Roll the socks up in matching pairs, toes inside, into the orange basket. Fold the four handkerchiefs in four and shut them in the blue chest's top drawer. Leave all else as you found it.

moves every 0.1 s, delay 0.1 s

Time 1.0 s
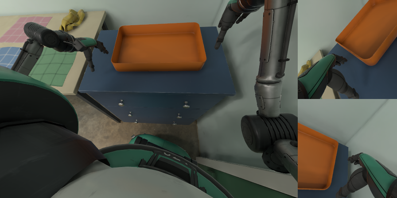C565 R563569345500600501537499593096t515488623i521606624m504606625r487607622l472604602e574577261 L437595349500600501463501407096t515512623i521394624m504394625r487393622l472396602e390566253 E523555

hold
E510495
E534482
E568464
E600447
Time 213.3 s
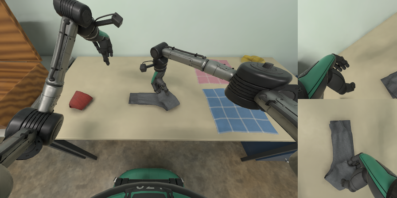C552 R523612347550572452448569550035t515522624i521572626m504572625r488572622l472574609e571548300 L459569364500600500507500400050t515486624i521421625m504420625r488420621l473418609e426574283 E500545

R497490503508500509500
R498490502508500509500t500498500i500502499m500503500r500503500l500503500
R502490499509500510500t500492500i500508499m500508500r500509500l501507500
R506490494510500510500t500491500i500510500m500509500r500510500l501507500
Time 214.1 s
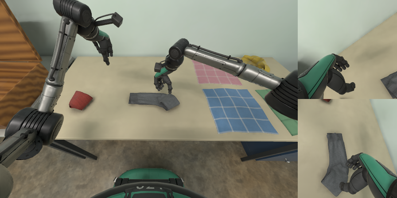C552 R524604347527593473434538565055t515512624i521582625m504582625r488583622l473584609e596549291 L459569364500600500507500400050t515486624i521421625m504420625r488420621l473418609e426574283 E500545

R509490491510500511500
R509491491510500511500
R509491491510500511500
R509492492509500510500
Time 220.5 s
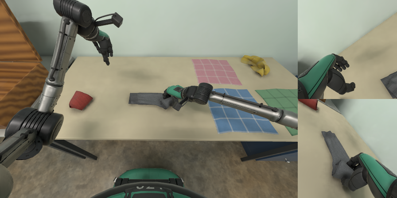C552 R531620340492599511442486580027t515526624i521568625m504568625r487568622l473570609e617559266 L459569364500600500507500400050t515486624i521421625m504420625r488420621l473418609e426574283 E500545

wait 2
Rt500504500i500495500m500495500r500495500l500495500
R500500500
R500501500t500504500i500494500m500495500r500494500l500495500
R500502500t500504500i500494500m500495500r500494500l500495500
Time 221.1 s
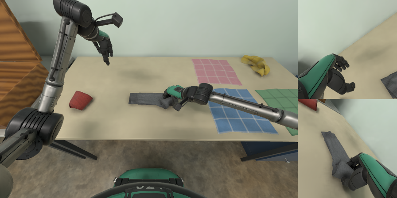C552 R531620340491599511442486580021t515528624i521564626m504565625r487565622l472567609e617559266 L459569364500600500507500400050t515486624i521421625m504420625r488420621l473418609e426574283 E500545

R500502500i500494500m500495500r500494500l500495500
R500502500t500504500i500494500m500495500r500494500l500495500
Rt500504500i500493499m500495500r500494500l500495500
Rt500505500i500492499m500494500r500494500l500495500
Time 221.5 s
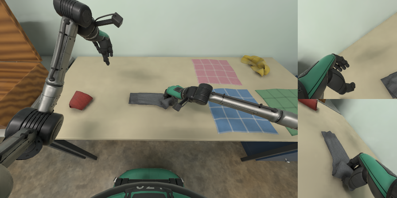C552 R531620340491599512442485580014t515531624i521559626m504560626r487558622l472561609e617559266 L459569364500600500507500400050t515486624i521421625m504420625r488420621l473418609e426574283 E500545

Rt499506500i500492499m500494500r500494499l501495500
Rt500503499i500492499m500494499r500493499l501495500
R501503499i500497499m500493499l500495500
R501503499t501515496i499492497m500496498l500494500
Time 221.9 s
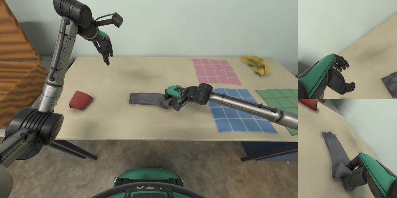C552 R530620340491599512442485580010t515530626i521555627m504556626r487552622l472555609e617559266 L459569364500600500507500400050t515486624i521421625m504420625r488420621l473418609e426574283 E500545

R501502499t503533488i498485493m501493496l500496500
Rt506548477i498478488m501489493
Rt507550472i499475486m501488493
Rt507549473
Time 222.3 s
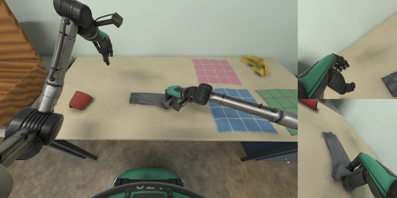C552 R530620340491599512442485580007t514530625i519551625m504553625r487549622l472549609e617559266 L459569364500600500507500400050t515486624i521421625m504420625r488420621l473418609e426574283 E500545

Rm501487493
Rr501497499
hold
hold
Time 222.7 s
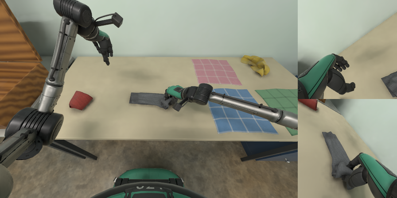C552 R531620340491599512442485580005t516533625i521553626m508554625r487550622l472549609e617559266 L459569364500600500507500400050t515486624i521421625m504420625r488420621l473418609e426574284 E500545

hold
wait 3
R501498500497499498500
R503494500495499496500
R504492501494498495500
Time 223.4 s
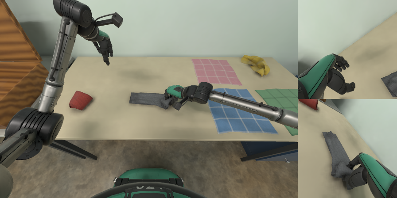C552 R531620340492599510441487580005t516534625i521553626m508554625r487550623l472549609e617559267 L459569364500600500507500400050t515486624i521421625m504420625r488420621l473418609e426574284 E500545

R503491501493498495500
R503490501493498495500
R503490500493498495500
R502491501493496494500
